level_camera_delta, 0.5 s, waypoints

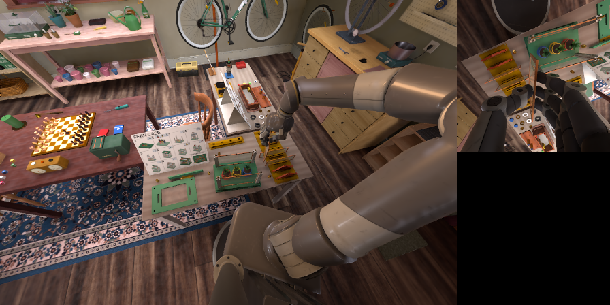R 203 610 452, -10 99 3, -98 -10 19, 0, tips 0 -12 175, 30 9 178, 0 9 177, -30 8 178. Base. Head 16 58. Camera 946, 0 85 52, 100 0 0

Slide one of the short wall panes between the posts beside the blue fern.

R465513460499462500500t500521489i500490496m500489495r500487495 B500500500 E499500
